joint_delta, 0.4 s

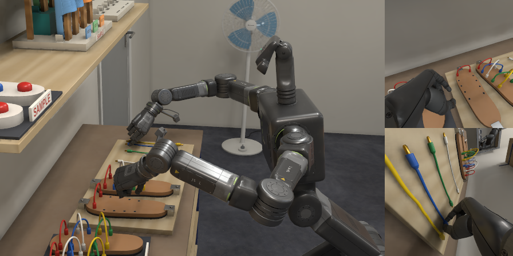R joints 88 68 -83 96 105 -40 -77, 588 -305 33, 60 -8 -79, 13 99 0, 0, tips 15 36 124, 16 57 126, 7 44 65, -10 41 57, -21 41 52. L joints 90 69 -64 90 103 -65 20, 554 324 151, -7 -46 -88, -99 15 0, 9, tips 15 -29 124, 15 -64 125, 6 -43 74, -10 -40 66, -22 -39 59. Torso joints 193. Base. Camera 469 1746 911, -6 -93 -37, -100 5 3

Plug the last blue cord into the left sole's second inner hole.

R527386501301575432405501t501506498i501493498m500501501r500502500l500501500 L501501501502500499501500t500500500i500500500m500500499r500500500l500500500 B500500500
